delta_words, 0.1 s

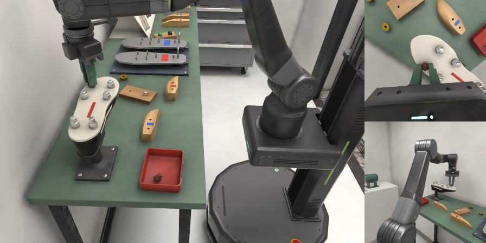R -242 422 661, 0 100 0, 68 0 -73, 16. Base. Camera 595, 1 65 76, 100 -2 0

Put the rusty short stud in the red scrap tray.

R right 1 ccw 27 close 16 B500500500
